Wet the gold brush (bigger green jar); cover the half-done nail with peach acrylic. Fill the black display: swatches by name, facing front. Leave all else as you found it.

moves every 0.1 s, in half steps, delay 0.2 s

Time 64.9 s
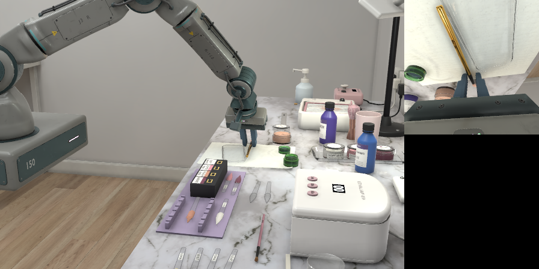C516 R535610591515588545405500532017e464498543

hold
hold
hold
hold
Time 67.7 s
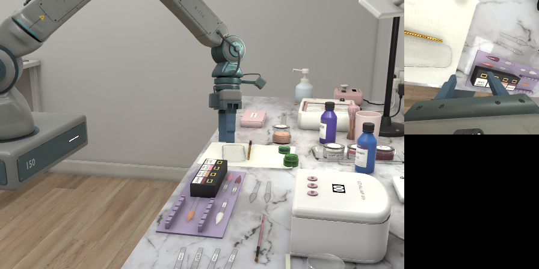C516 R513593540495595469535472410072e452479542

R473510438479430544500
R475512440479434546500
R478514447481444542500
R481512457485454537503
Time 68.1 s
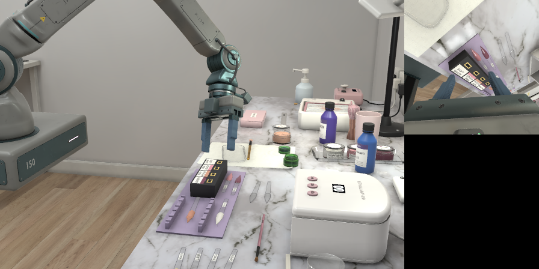C516 R507595527490586450582479447072e455482540

R486510469490466529500
R493510481493478519500
R495504490497490508500
hold
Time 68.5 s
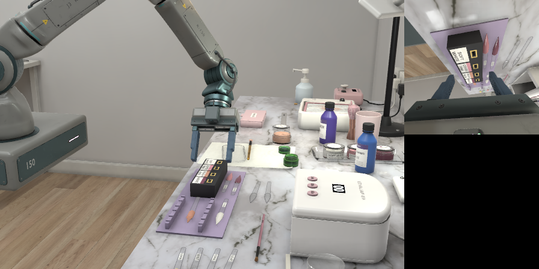C516 R504598518487577438597498477075e457485540

hold
hold
hold
hold
R499510488500502502500
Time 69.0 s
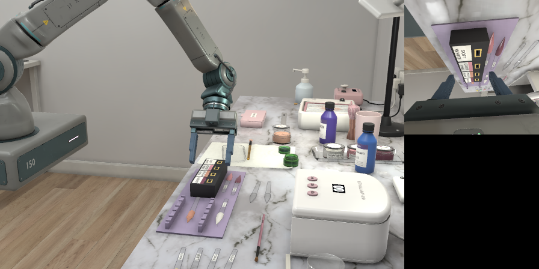C516 R503598518487577437598500480075e457485540

R498518478500504502500e513514485
R498524478e513516485
R499526488
R500526496
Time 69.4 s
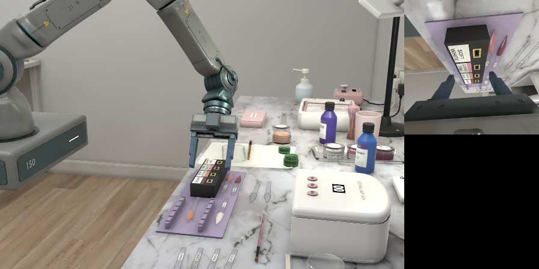C516 R503601514485576437598501478075e459487538

R500522498
R500512500
hold
R500500500
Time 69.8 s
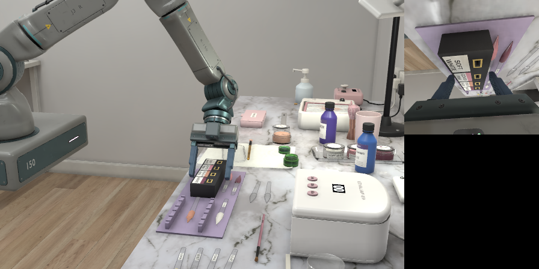C516 R503606514485576437598501478075e461490538

R500500500500500500460
R500500500500500500460
R500500500500500500460
R500500500500500500490
R500500500500500500490
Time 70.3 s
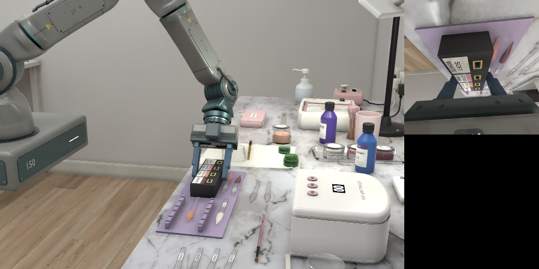C516 R503606514485576437598501478056e461490538

R500500500500500500490
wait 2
R496496500
R494492502
R488490507
R486492507
R490498507
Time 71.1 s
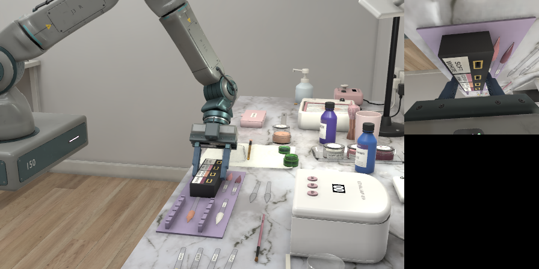C516 R502606514485577437598501478056e460489538

R496504504
R498502502
R498500500500500500514
hold
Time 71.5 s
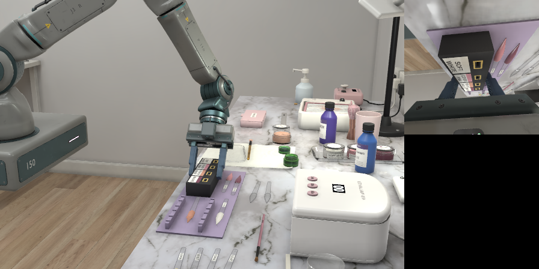C516 R500606515486576437598500478056e460489539

hold
hold
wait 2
R500478500
R502454502
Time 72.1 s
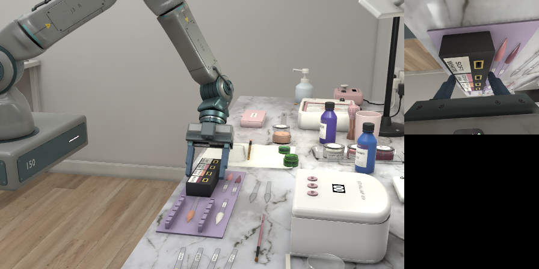C516 R500606515486576437598500478070e460489539

R518444503
R542452505
R573480507
R591508507500498500460
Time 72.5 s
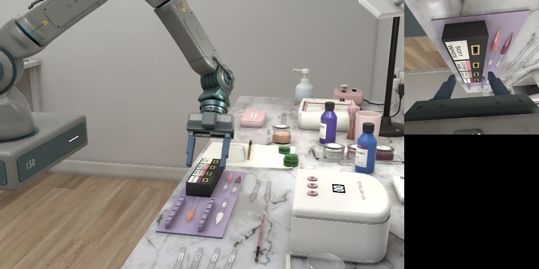C516 R503597516486577437598500478070e457484538

R572530503500498500460
R540536497500498500460
R514524495498498500483
hold
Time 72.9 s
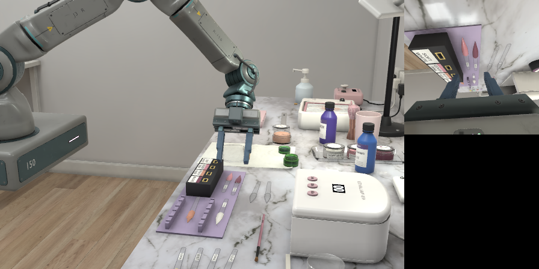C516 R519599517486577437598501479028e464496538

R500500502500500498500
hold
hold
hold
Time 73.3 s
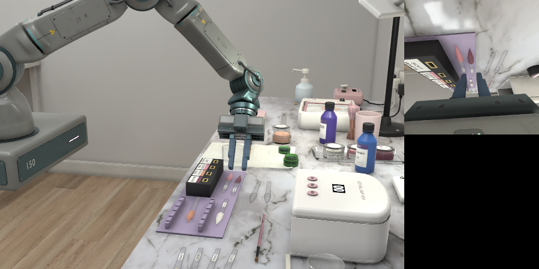C516 R520601516486576437598500479021e465497538

R499498492499500490493
R497498486497500480487
R495498482494500472500
R497498480494500470495
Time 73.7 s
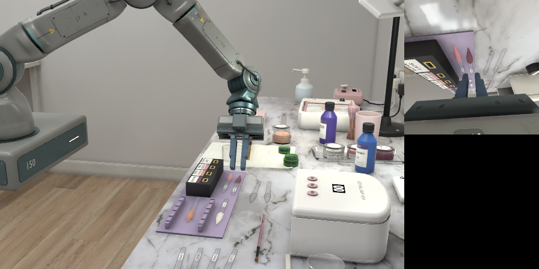C516 R519601515492576436598493479005e463494539

R497504482494500474500
R499510486497500480500
R500524494497500490500
R500530496
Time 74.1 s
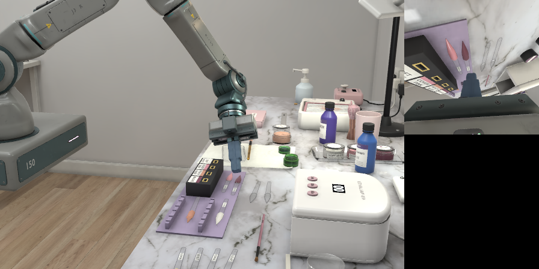C516 R519602511506574433594474480000e460490543

R500530500500500500500
R500520500
R500510500
hold
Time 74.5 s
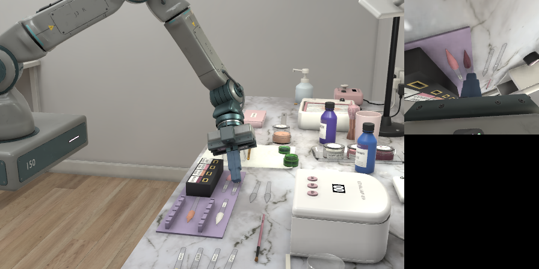C516 R519608511507573432594473480000e462494544

R506500500
R512498497
R510486497
R502472500
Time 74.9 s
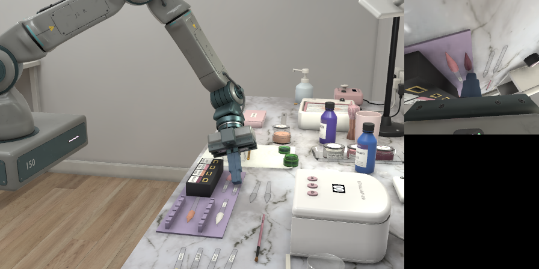C516 R520608511507573432594473480000e462495544

R499468508503500510500
R499474514505500520500
R501480516506500528500
R501482520506500530520
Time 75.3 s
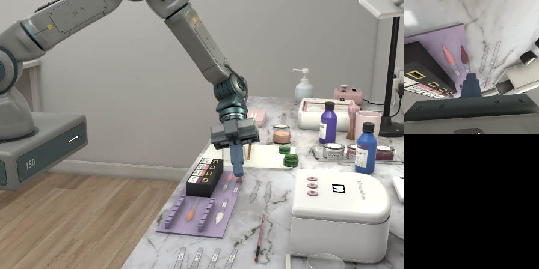C516 R520602512502575434596480479000e461492541

R501486518504500526500
R501490514503500518500
R498494506503500510500
hold
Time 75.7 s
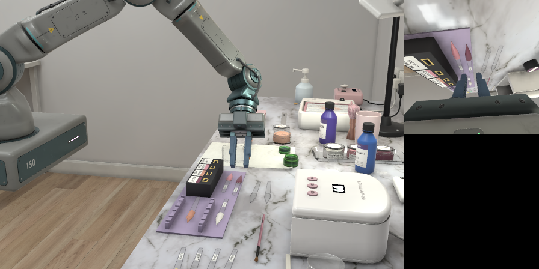C516 R521599516488576437598498479020e464495538

hold
hold
R501510490500502500500
R500520480498504500500
R500528478
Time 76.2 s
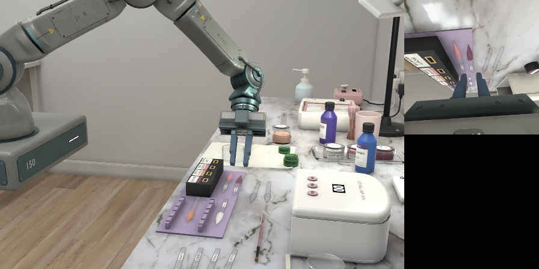C516 R521599516486577437598500479020e464496538

R499530484
R497528486
R497526488
R498514494
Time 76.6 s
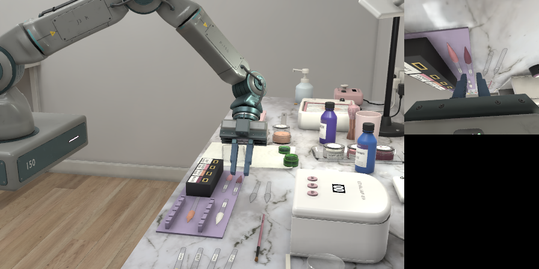C516 R520605512485576437597500477020e466500537

R498506498
R500506500
R500510500
hold
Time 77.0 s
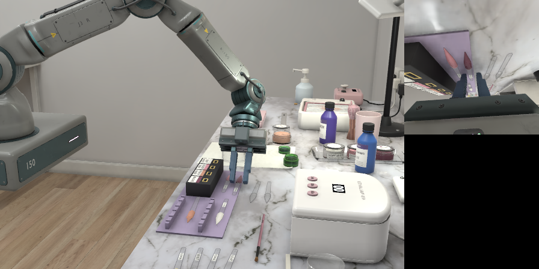C516 R520608511485576437597500477020e467502536

hold
R500502500502500500480
hold
hold
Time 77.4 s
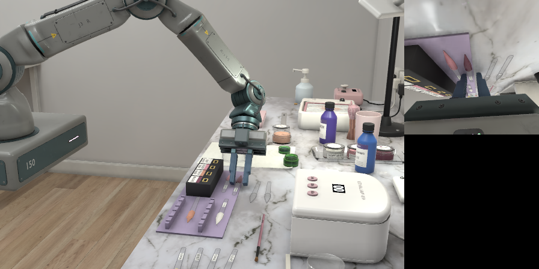C516 R520609511485576437597500477020e467502536

hold
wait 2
R500480500
R498456498500500498500
R494436496505508490500
